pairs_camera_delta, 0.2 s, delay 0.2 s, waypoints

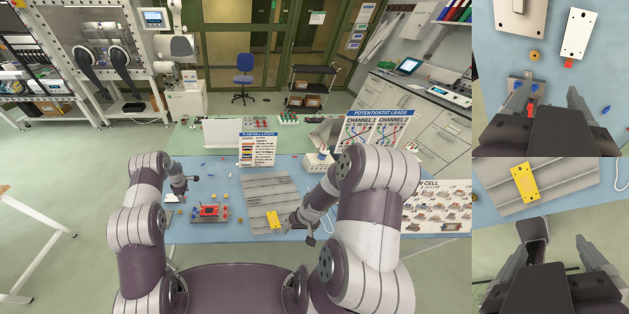R 258 310 663, 0 72 69, 100 -1 1, 94. L -287 216 878, -1 72 70, -2 -70 72, 68. Base. Camera 868, 0 -72 -69

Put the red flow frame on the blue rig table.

R: position x=-1 y=+0 z=+0 rotation rx=-0.3 ry=+0.0 rz=+0.0 | L: position x=+85 y=+15 z=-34 rotation rx=-0.3 ry=+0.5 rz=+0.2 | base forward=+0 left=+0 turn_left=+0.0
